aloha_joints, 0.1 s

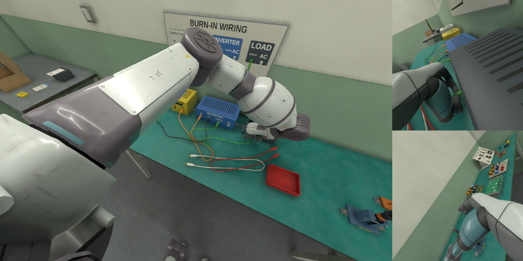R joints -7 10 70 144 71 -58 70, 360 -540 302, 87 45 -19, 43 -89 -13, 119, tips 21 -14 152, 30 130 154, 6 130 155. L joints 115 3 -120 84 -99 96 -4, 707 -51 32, 17 0 -98, 0 -100 0, 0, tips 25 -45 132, 27 -70 135, 9 -56 79. Torso joints 468. Base. Head 26 51. Camera 191 34 622, 57 28 -77, 44 -90 0
[2.016, 0.049, -2.096, 1.465, -1.736, 1.677, -0.069, 0.00, 0.025, -0.045, 0.132, 0.027, -0.070, 0.135, 0.009, -0.056, 0.079, -0.113, 0.167, 1.223, 2.517, 1.234, -1.019, 1.218, 1.00, 0.021, -0.014, 0.152, 0.030, 0.130, 0.154, 0.006, 0.130, 0.155, 0.468, 0.000, 0.000, 0.000, 0.453, 0.886]

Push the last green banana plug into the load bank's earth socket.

[2.015, 0.043, -2.095, 1.441, -1.735, 1.674, -0.087, 0.00, 0.030, -0.066, 0.121, 0.031, -0.051, 0.123, 0.009, -0.056, 0.079, -0.112, 0.168, 1.222, 2.517, 1.233, -1.020, 1.220, 1.00, 0.021, -0.014, 0.152, 0.030, 0.130, 0.154, 0.006, 0.130, 0.155, 0.467, 0.000, 0.000, 0.000, 0.452, 0.885]
